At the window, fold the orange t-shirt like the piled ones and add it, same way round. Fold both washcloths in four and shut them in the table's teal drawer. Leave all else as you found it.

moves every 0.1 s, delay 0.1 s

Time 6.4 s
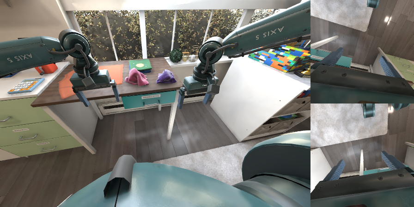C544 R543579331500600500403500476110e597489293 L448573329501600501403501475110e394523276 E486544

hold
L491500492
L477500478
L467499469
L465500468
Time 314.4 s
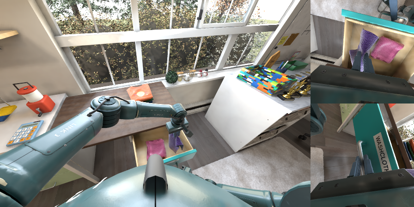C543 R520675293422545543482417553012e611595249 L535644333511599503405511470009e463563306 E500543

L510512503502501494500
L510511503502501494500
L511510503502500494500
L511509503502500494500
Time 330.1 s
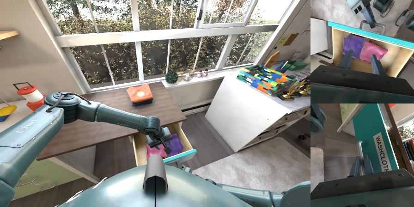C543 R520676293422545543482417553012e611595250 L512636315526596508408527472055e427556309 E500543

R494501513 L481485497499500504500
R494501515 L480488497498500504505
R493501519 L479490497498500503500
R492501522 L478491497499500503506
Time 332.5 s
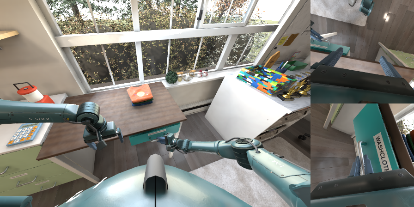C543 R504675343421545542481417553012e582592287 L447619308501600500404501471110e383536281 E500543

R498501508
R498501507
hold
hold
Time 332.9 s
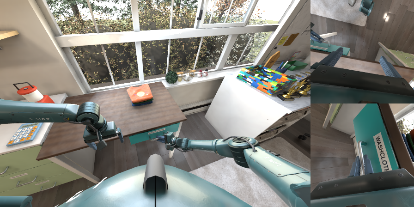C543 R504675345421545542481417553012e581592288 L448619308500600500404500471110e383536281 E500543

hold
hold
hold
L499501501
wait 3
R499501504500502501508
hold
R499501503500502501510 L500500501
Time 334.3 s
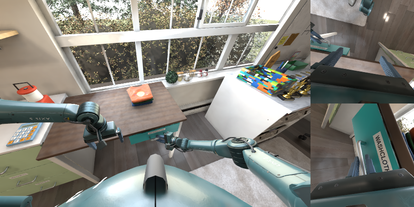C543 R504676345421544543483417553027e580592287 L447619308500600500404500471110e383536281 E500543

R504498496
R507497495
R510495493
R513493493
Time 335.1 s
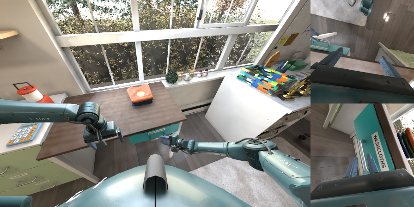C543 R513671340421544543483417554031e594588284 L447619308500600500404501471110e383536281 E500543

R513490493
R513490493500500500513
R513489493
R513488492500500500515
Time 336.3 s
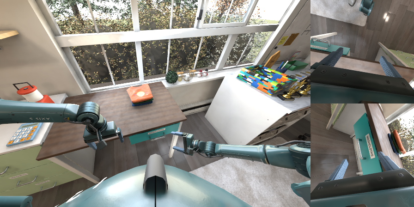C543 R530655330421544543483418554099e616575274 L447619308500600500404500471110e383536281 E500543

R514484492
R510487493
R505494497
R501499499
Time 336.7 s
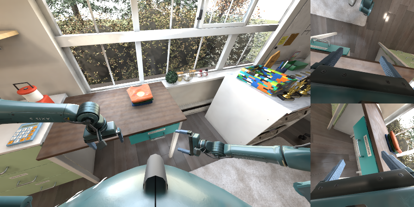C543 R535650327422544543483418554110e620571271 L447619308500600500404500471110e383536281 E500543

hold
hold
hold
hold
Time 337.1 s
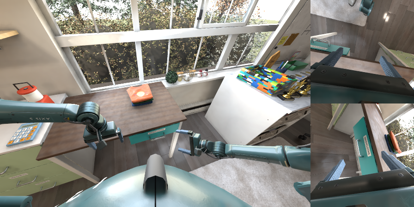C543 R535649327422544543483418554110e621570271 L447619308500600500404500471110e383536281 E500543

hold
hold
hold
hold
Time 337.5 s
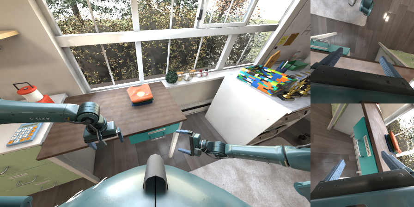C543 R535649327422544543483418554110e621570271 L447619308500600500404500471110e383536281 E500543

done
